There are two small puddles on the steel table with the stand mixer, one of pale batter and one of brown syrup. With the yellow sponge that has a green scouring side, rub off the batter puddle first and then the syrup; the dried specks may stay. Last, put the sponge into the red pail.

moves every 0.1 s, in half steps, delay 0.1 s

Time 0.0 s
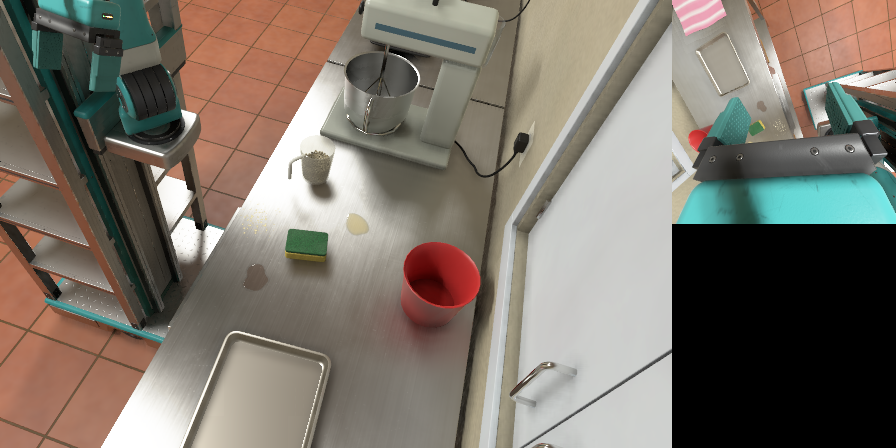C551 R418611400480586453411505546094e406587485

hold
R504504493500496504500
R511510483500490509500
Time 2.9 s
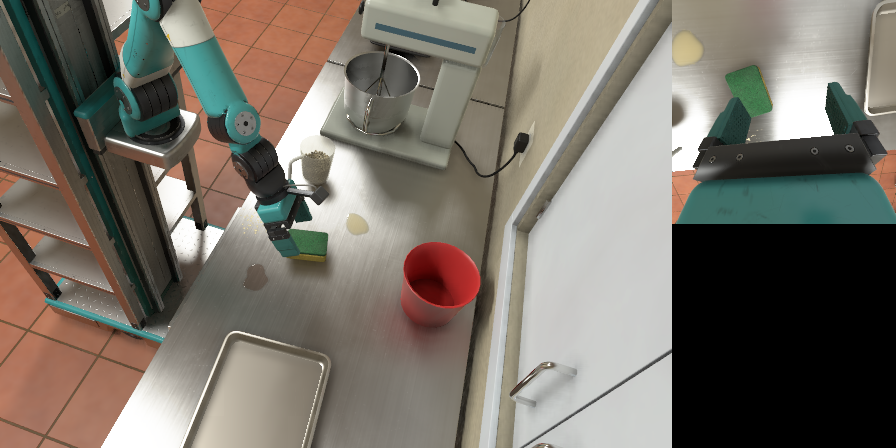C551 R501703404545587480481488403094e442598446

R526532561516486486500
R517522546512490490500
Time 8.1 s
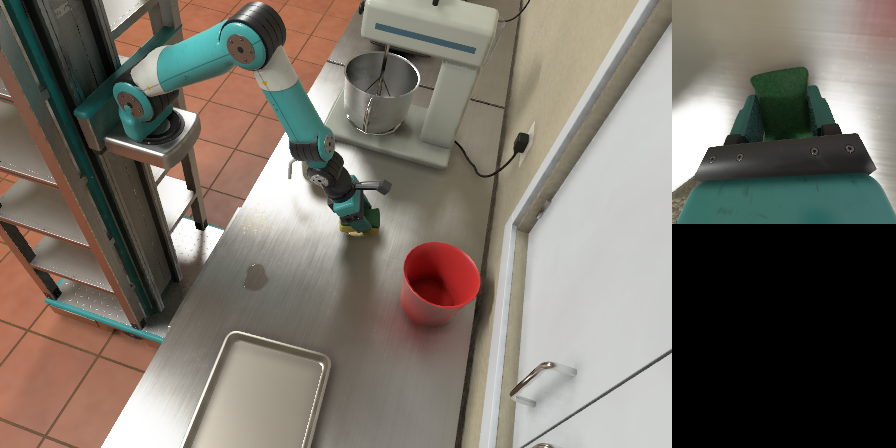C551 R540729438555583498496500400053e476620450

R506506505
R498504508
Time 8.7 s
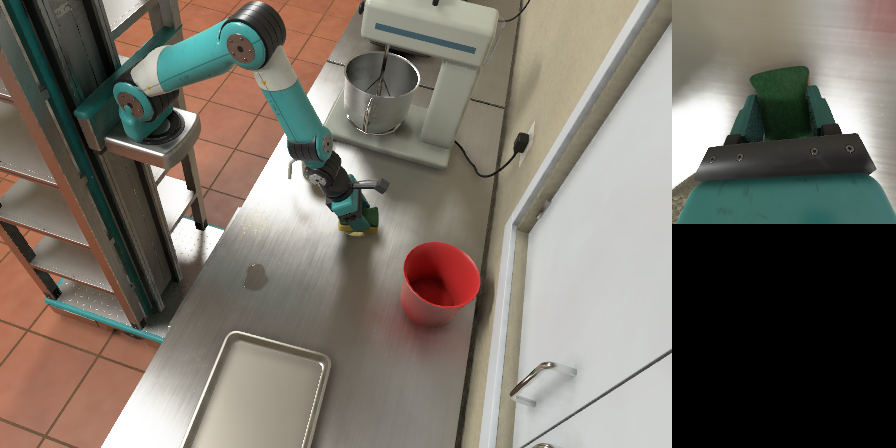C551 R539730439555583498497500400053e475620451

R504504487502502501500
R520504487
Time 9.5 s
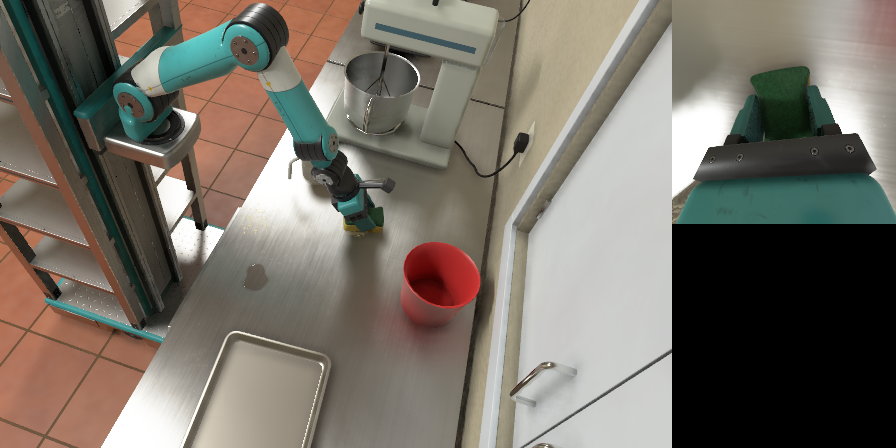C551 R542730441555583499498500400053e477621451

R464504487500504500500
R481504462502508501500
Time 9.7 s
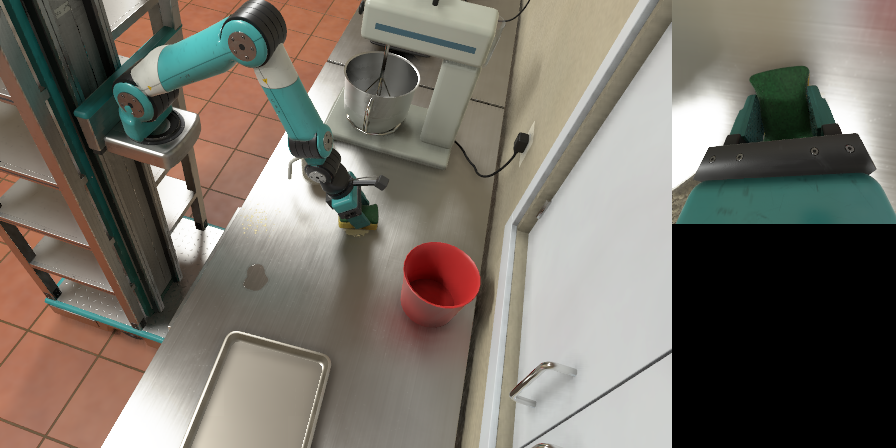C551 R538730441556583499498500400053e476619452

R503504453501510503500
R524504465
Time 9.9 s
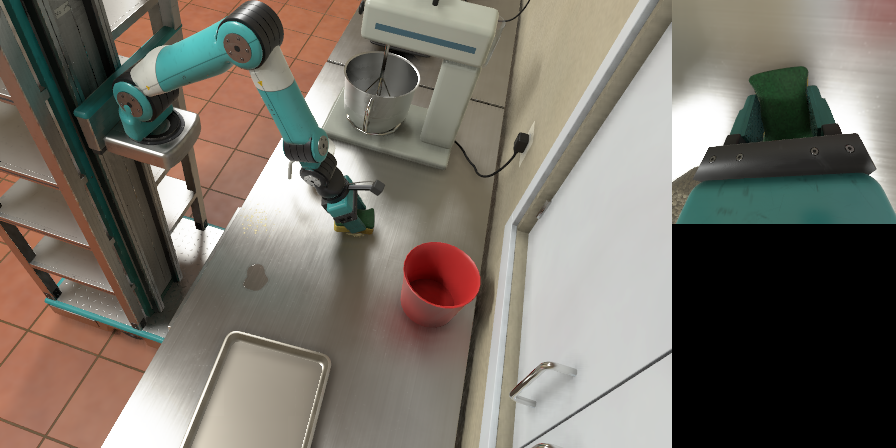C551 R537730436555583497495500400053e474619450

R537504489499500502500
R532504520500494500500
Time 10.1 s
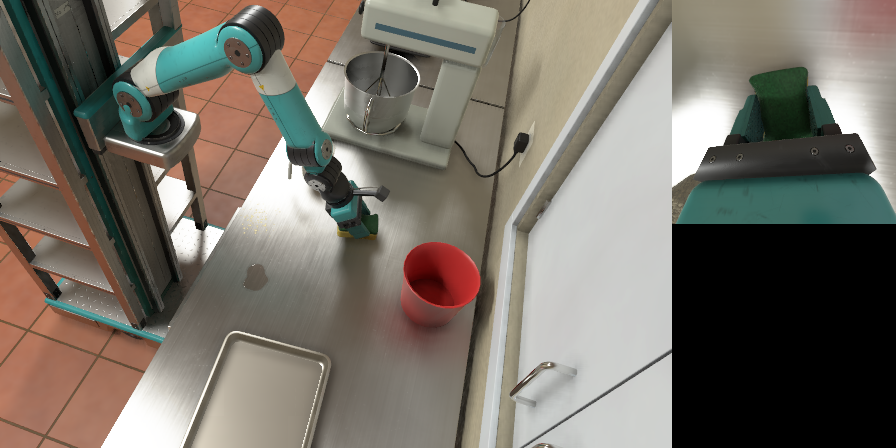C551 R540730434555584496493500400053e475620448

R521504548500490500500
R498504555500490500500
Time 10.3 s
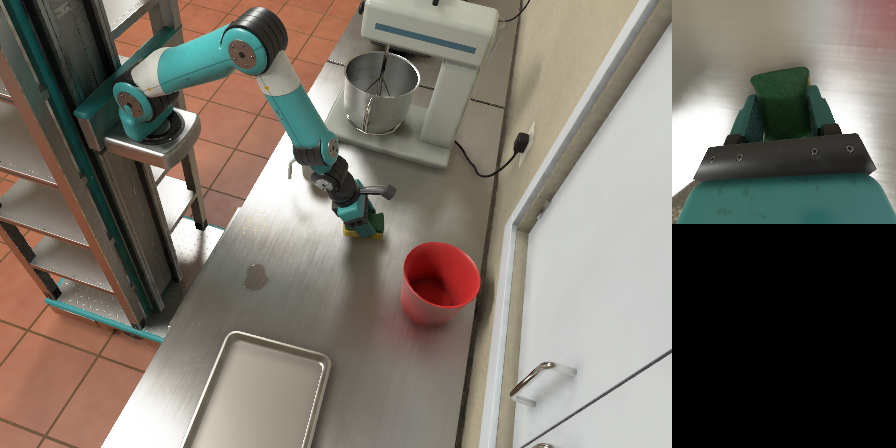C551 R543730436555583498496500400053e476622449

R476502544500492500500
R464490520500498500500
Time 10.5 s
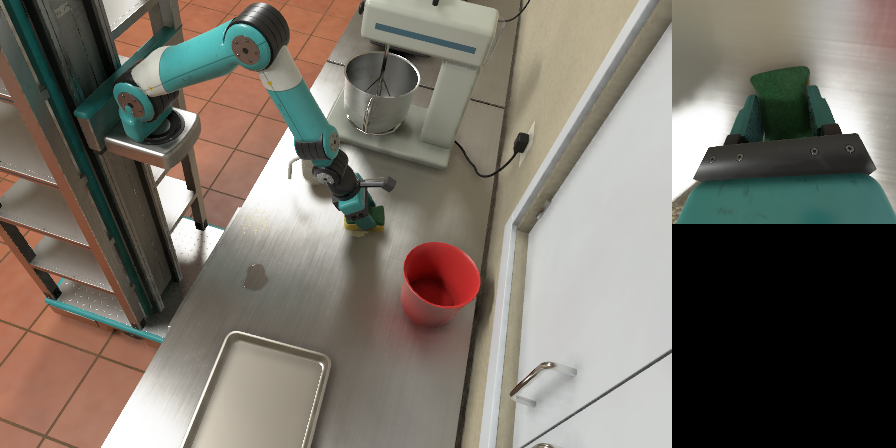C551 R542730442555583499499500400053e477621452

R459478493502504501500
R448460466502512501500
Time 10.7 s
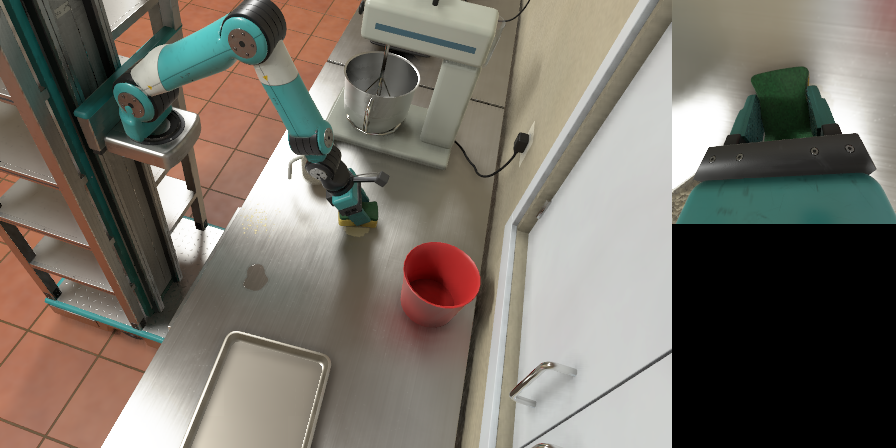C551 R538728443555583499499500400053e475619453

R438452450500518500500
R427458440500522500500
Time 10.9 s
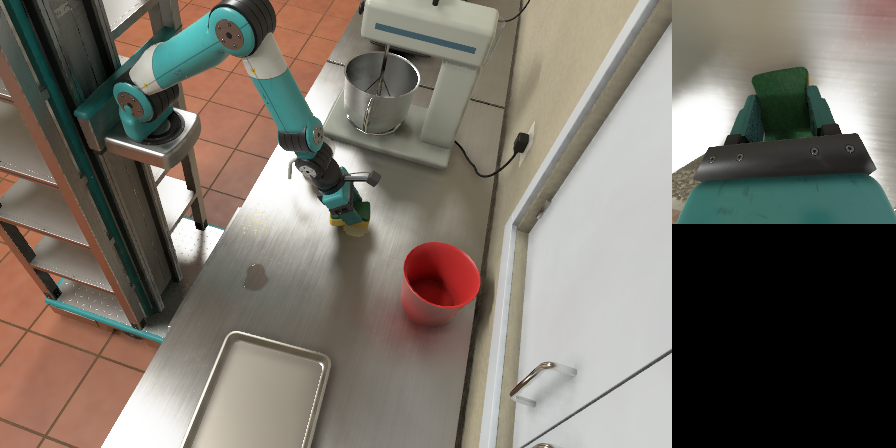C551 R532723438555583497494500400052e471614452

R423470434499524502500
R419480429499526502500
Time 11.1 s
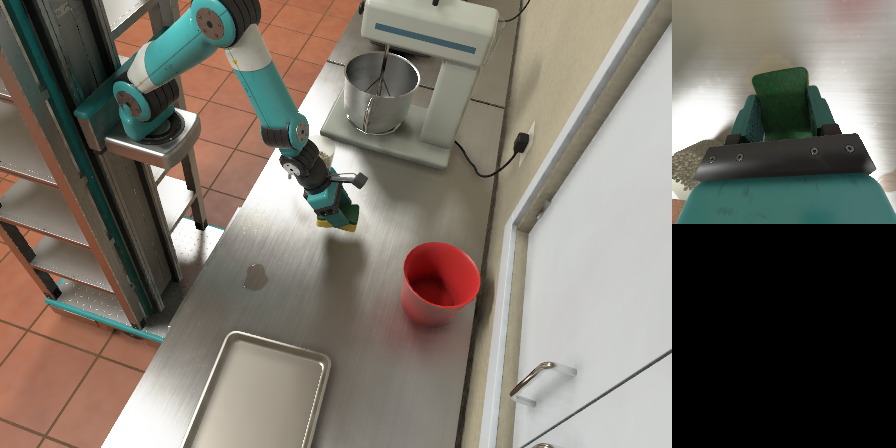C551 R523719432555583492485500401052e464609450

R419488429500528500500
R420496427500530500500
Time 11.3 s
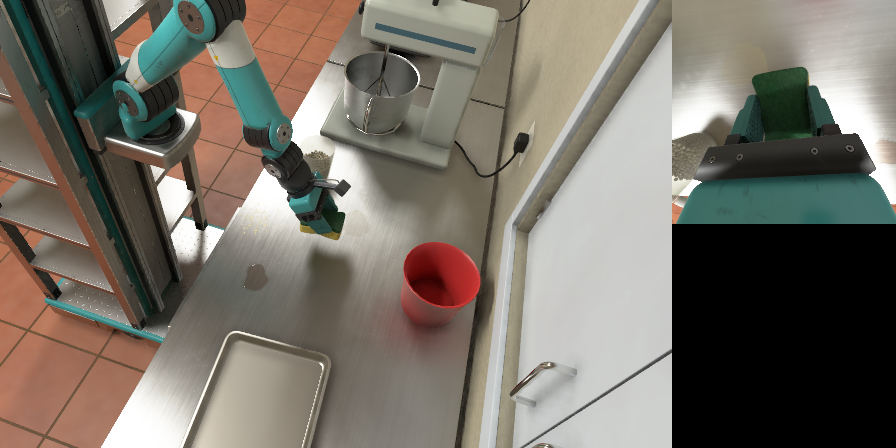C551 R514717424553583486475500403052e459606447

R419500429500532500500
R417506428500532500500
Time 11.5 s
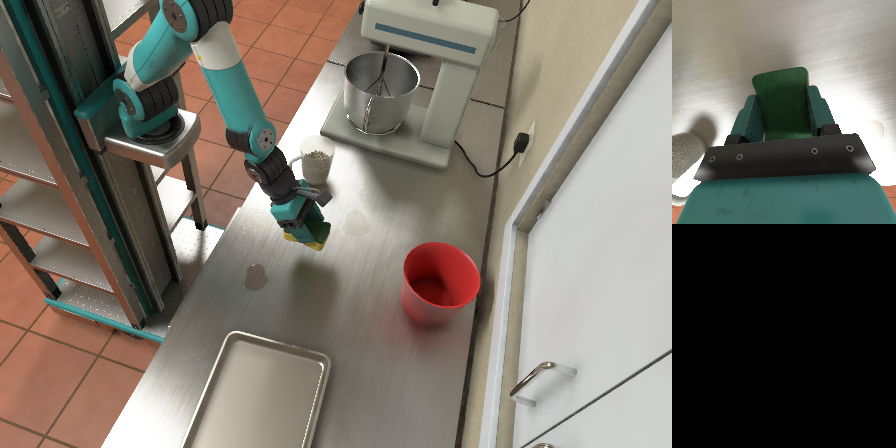C551 R506717416552583480464500407052e454604444

R415510427499532502500
R422514431499530502500
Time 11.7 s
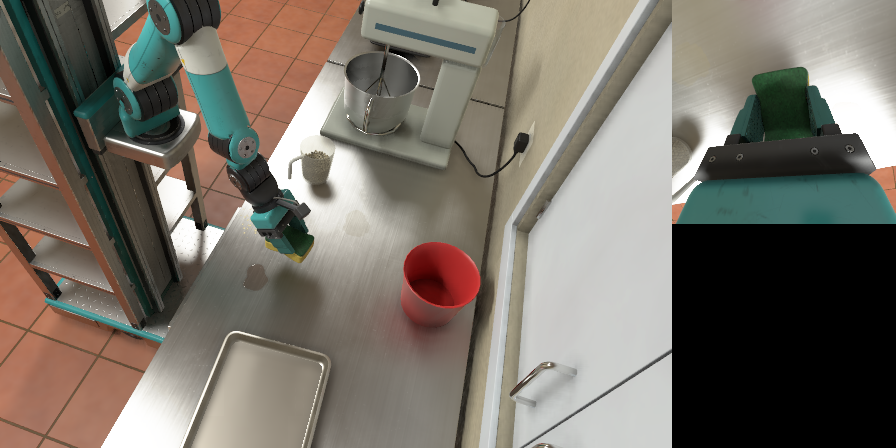C551 R496717408549583474453500412052e450604440

R425520434500530500500
R442520450500524500500
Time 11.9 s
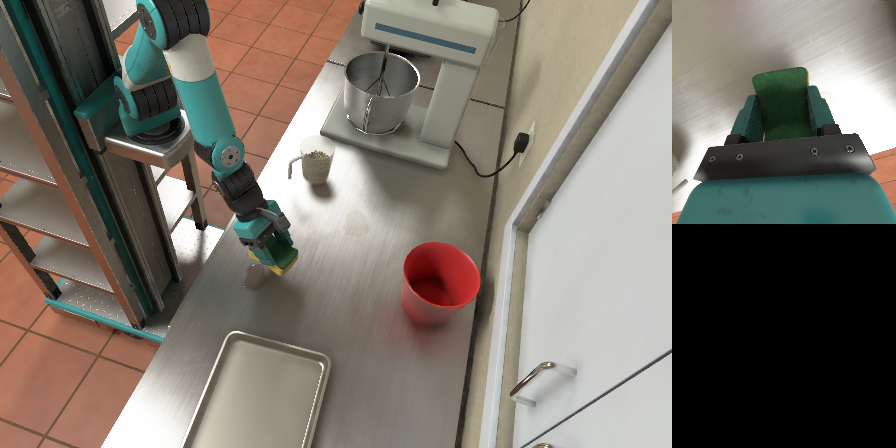C551 R488719400545583469443500418052e446604436

R460516467500516500500
R481508484
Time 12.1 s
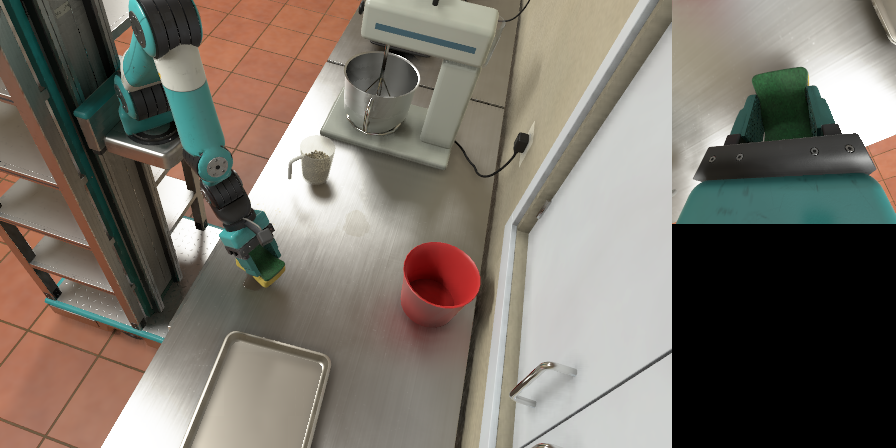C551 R482721395543583465436501423052e444606432

R494504495499502502500
hold
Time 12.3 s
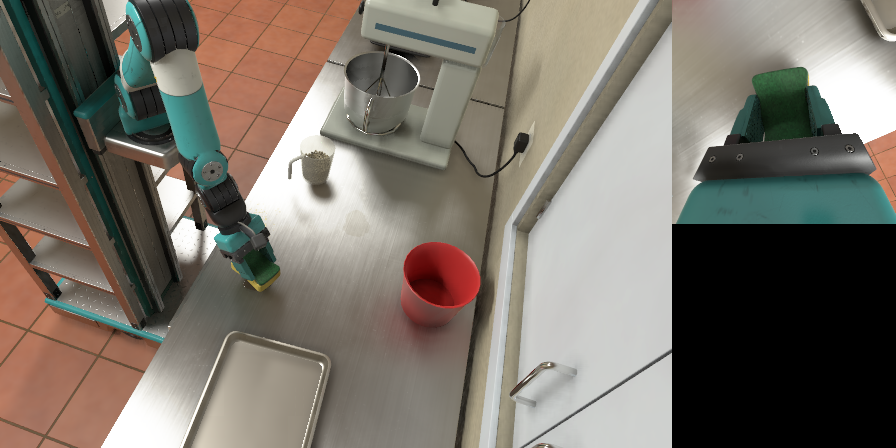C551 R480722394542583465435500424052e443606430

hold
R500514500
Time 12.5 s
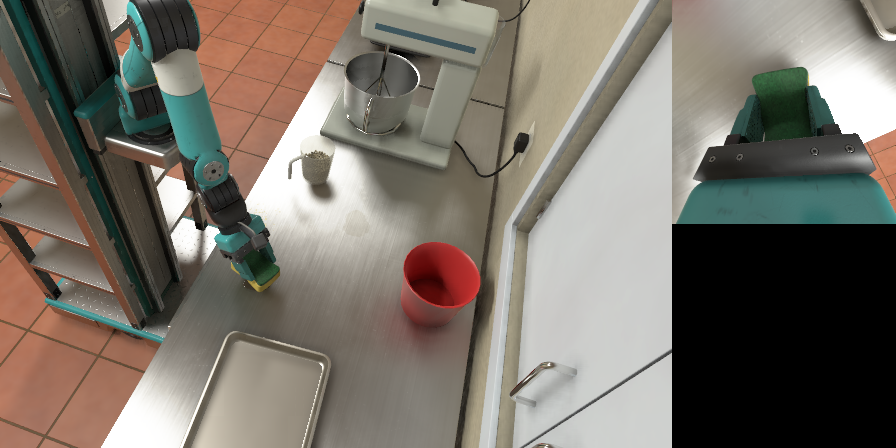C551 R480722394542584464435500424052e443607431

R502530501
R502536501
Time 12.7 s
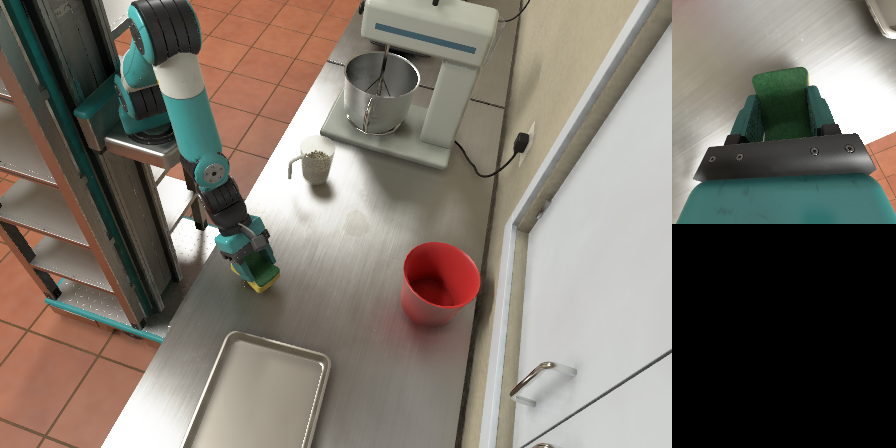C551 R480724394542584464435500424052e444607430

R500530500
R499518497
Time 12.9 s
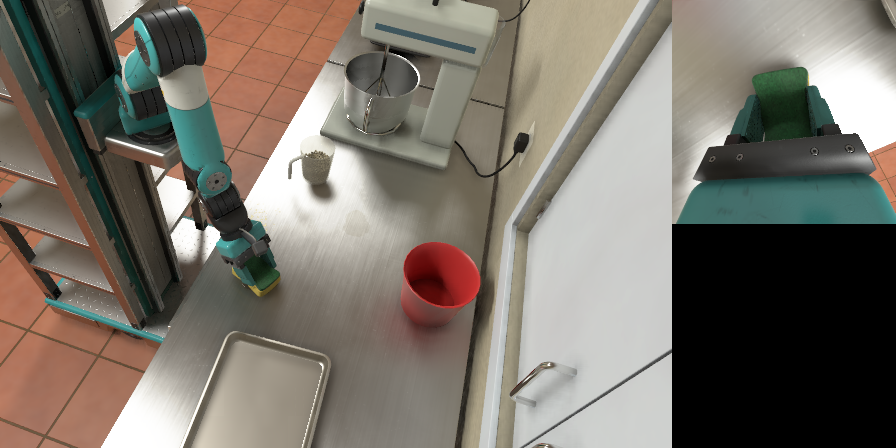C551 R481728394542584464435500424053e446610427

R501510498
R506508496
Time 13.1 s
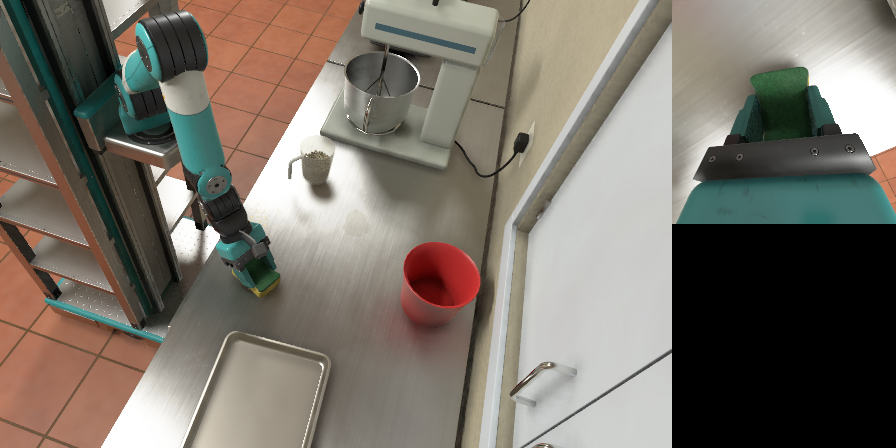C551 R480729394542583464435500424053e447612426

R509504495
R504504500
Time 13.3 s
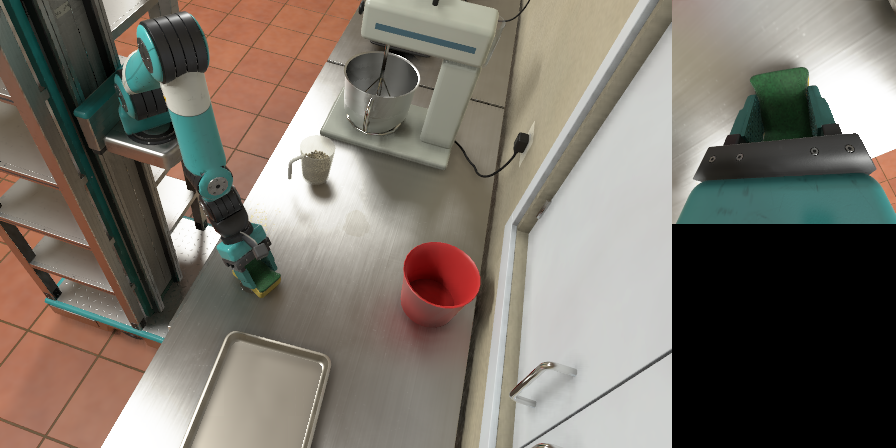C551 R481730393542583464435500424053e447612425

R498504508500498500500
R489504514
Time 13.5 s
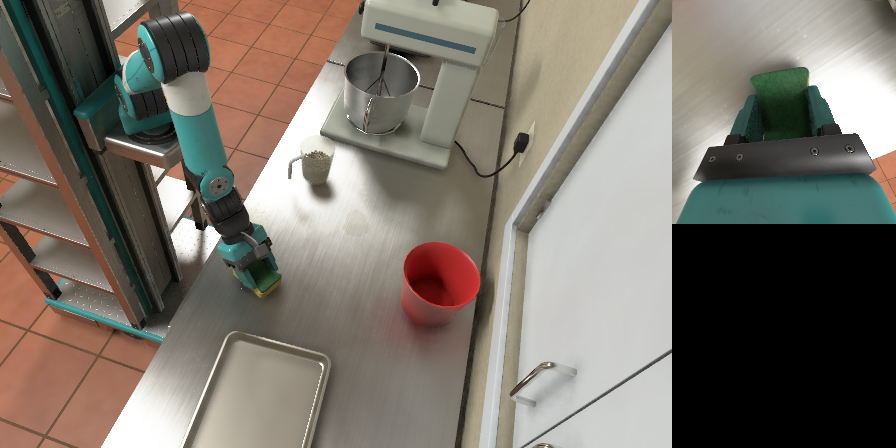C551 R481730394542583464435500424053e447612425

R480504517502502501500
R482504509
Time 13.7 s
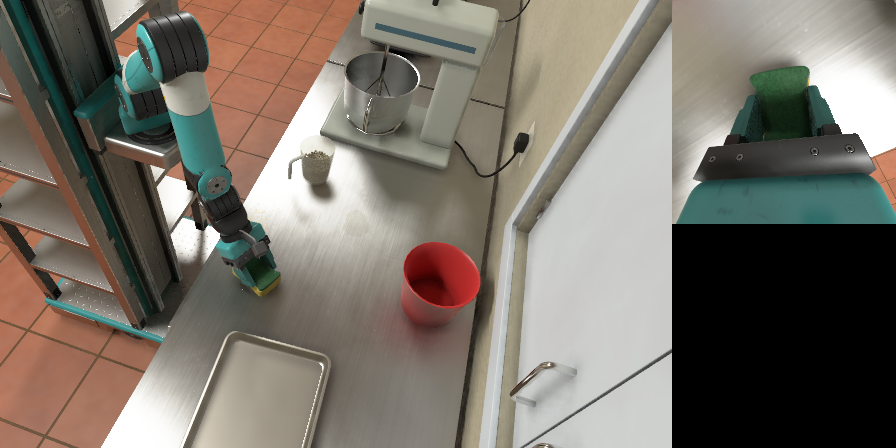C551 R480730395542583464435500424053e447612425

R491504500502502501500
R506504487
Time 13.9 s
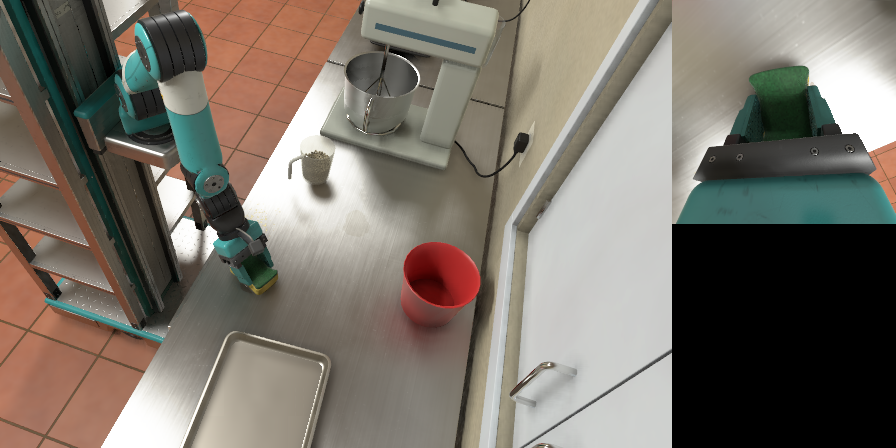C551 R479730396542583464435500424053e446612425

R519504480
R523504480500498500500
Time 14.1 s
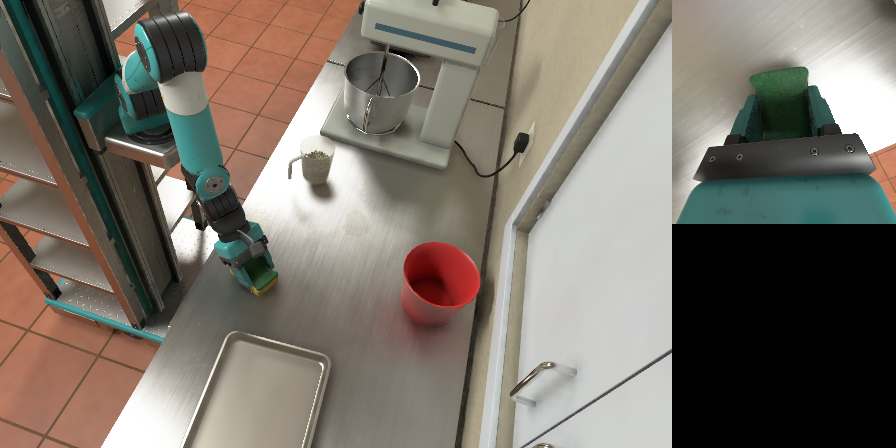C551 R480730394542584464434500424053e446612425

R522502486
R506502496
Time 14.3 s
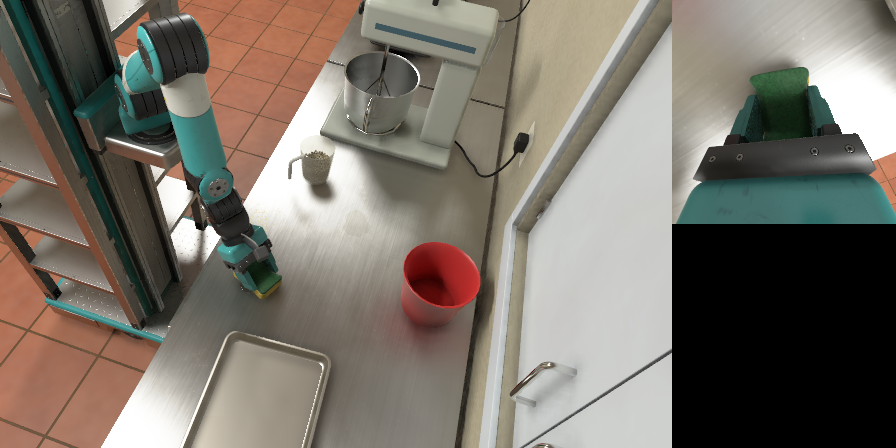C551 R482730392542583464435500424053e447613425

R487504509
R469504514500504500500
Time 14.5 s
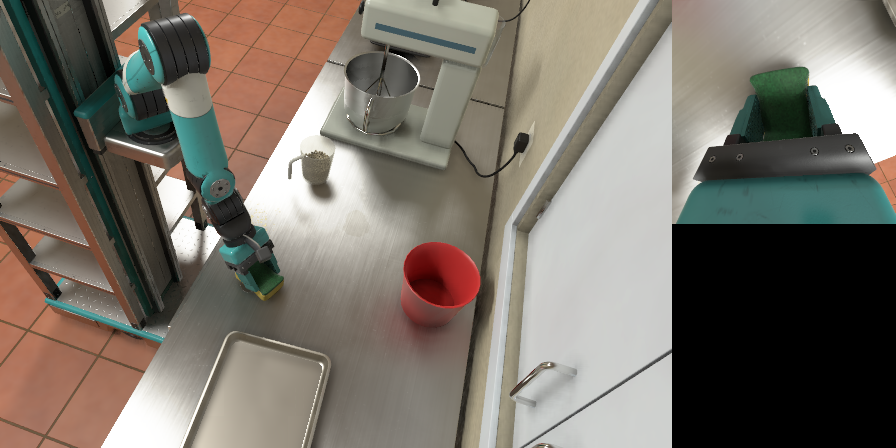C551 R482730392542583464435500424053e447613425

R460504514500508500500
R463504502502508501500
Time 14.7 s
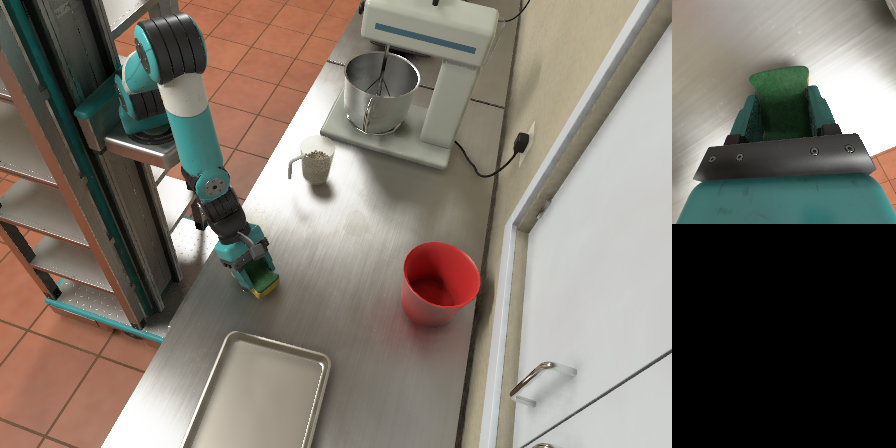C551 R479730394542583463434500425053e446612425

R477504489501506503500
R495504473501504503500
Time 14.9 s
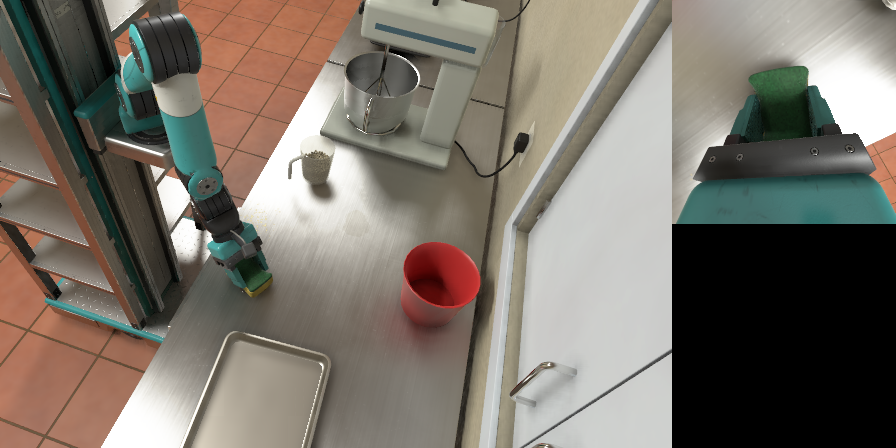C551 R475730393541583462432500427053e444612424

R514504462
R525502468
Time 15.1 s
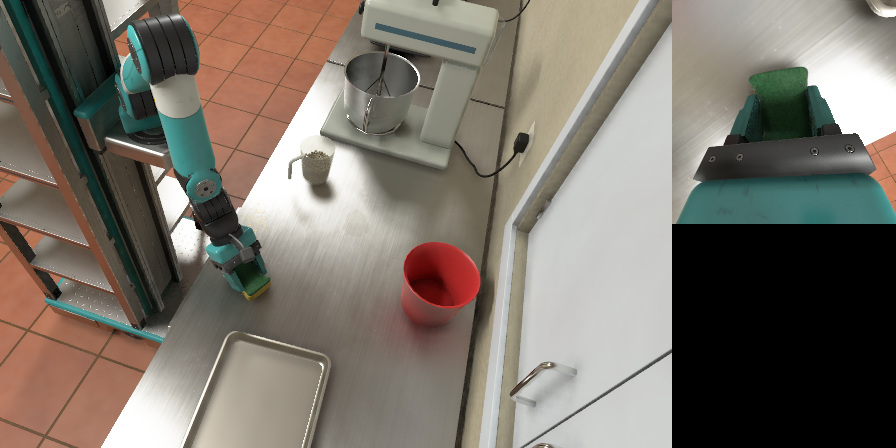C551 R476730390540584462431500428053e444612423

R525502481500498500500
R510504498
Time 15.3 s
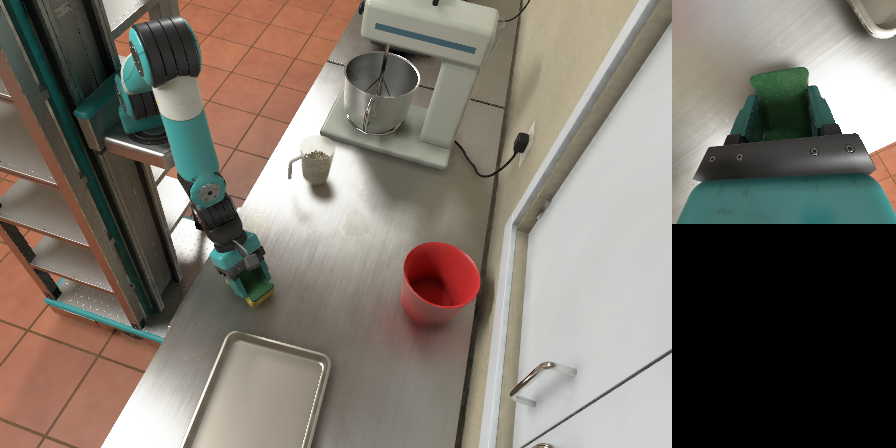C551 R478730387540584462431500428053e444613423

R493504514
R477502524500502500500
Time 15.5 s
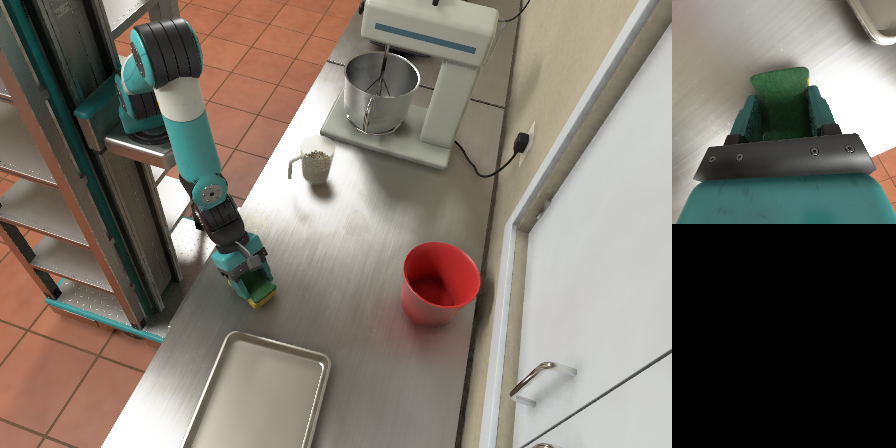C551 R479730387540583462432500427053e445613423

R466504528
R471504519502504501500
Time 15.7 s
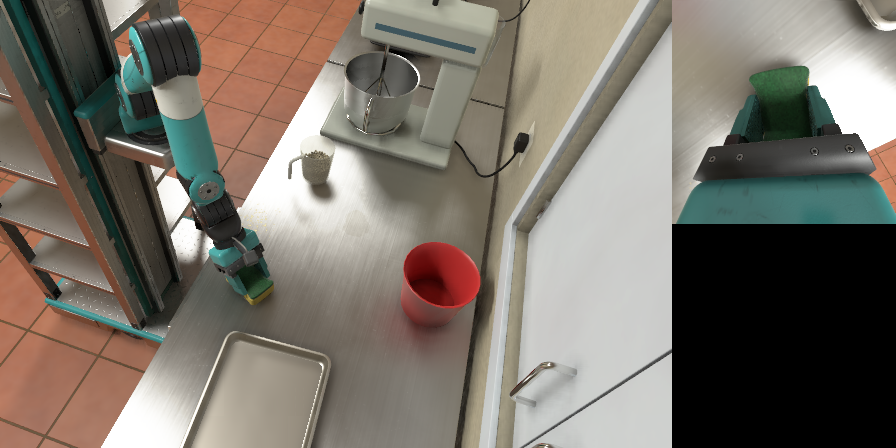C551 R476730390540583462431500428053e444613423

R487504505
R507504490
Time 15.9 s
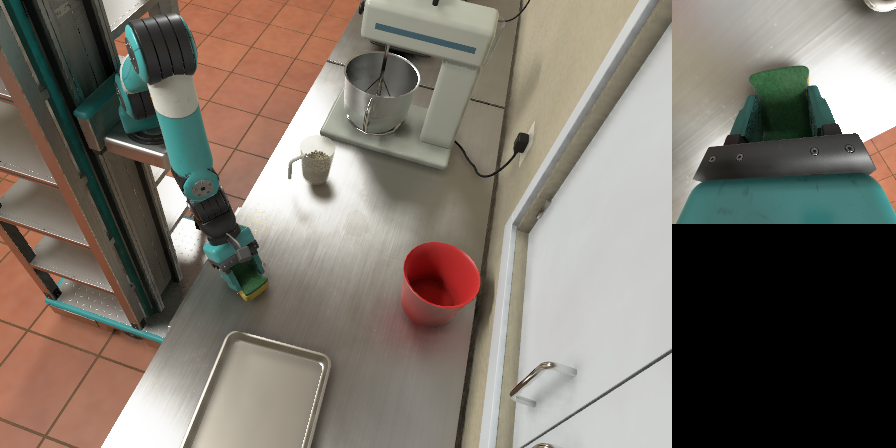C551 R474730392540583461430500429053e443612423

R525504481500498500500
R539504484500494500500
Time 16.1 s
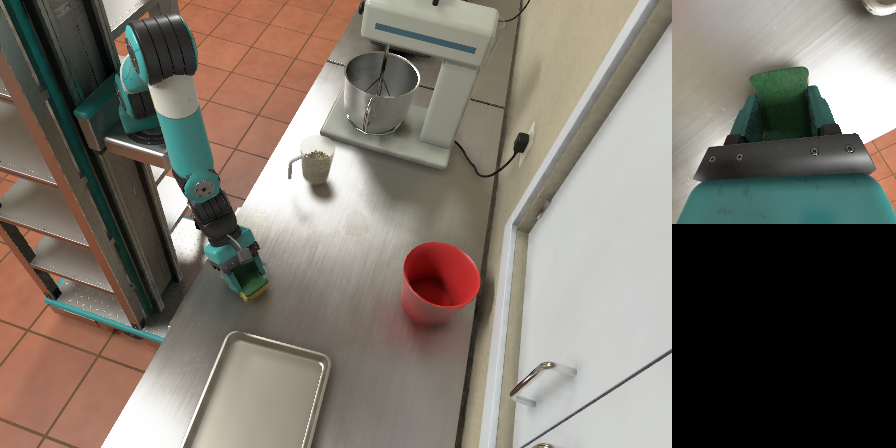C551 R475730390540583462430500428053e443612423

R542504496499492502500
R531502515500492500500
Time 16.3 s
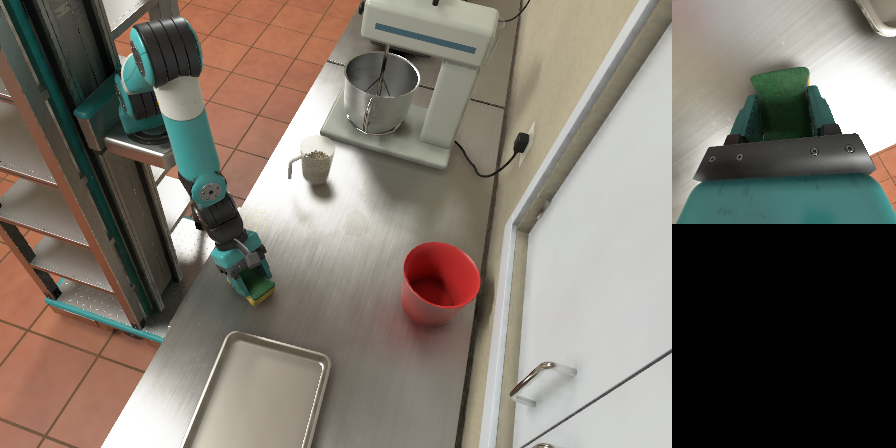C551 R479730389541583462432500427053e445613423

R513502533502492501500
R496504545502492501500
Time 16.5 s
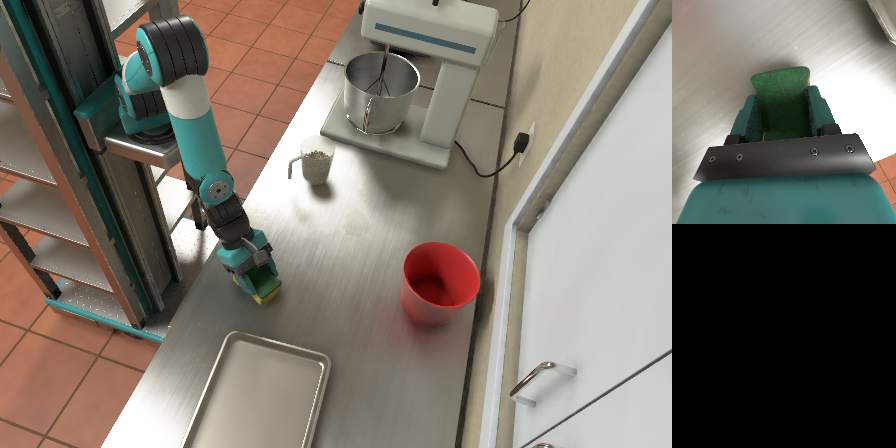C551 R482730391542583464434500425053e447613424

R487504549500494500500
R489502541500496500500
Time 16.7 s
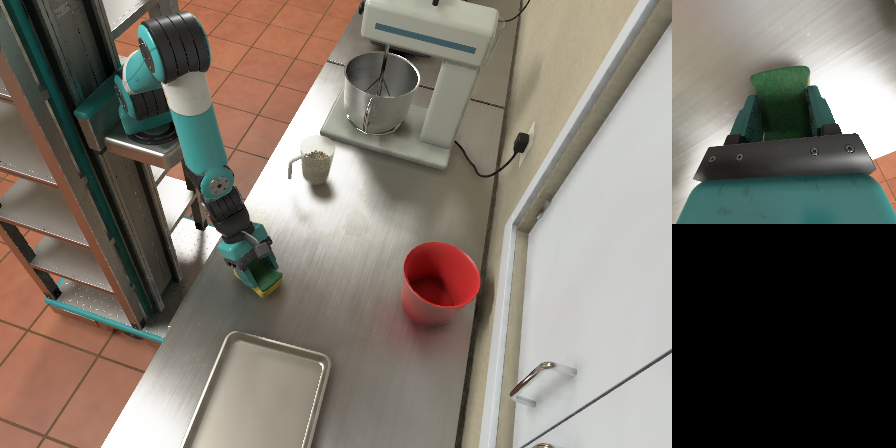C551 R481730396542583465436500423053e447612426

R498504528502496501500
R515504505502496501500
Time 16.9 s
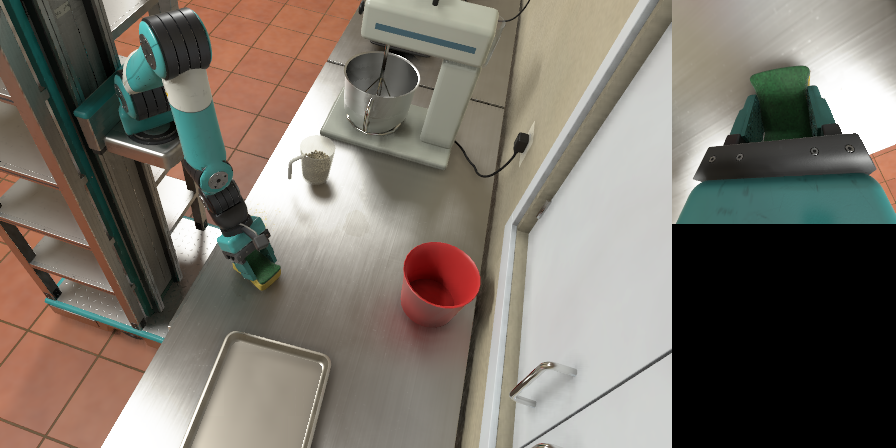C551 R480730399543583465437499422053e448612427

R529504490502496501500
R534504481
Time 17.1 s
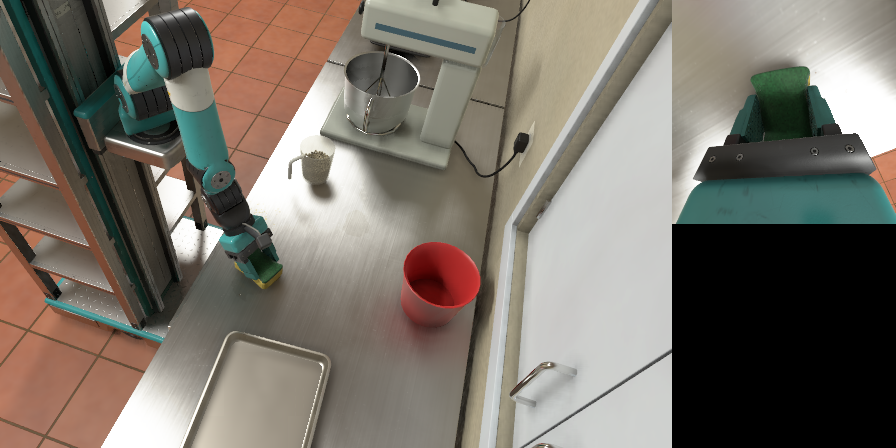C551 R483730399543583466439499421053e449612427

R531504482500498500500
R518504495500496500500
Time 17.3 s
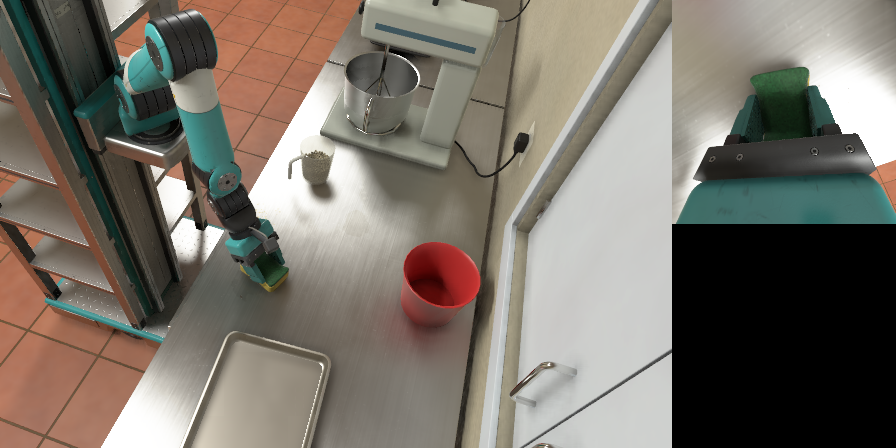C551 R486730397543584466439500421053e450612427

R500502509
R482502523
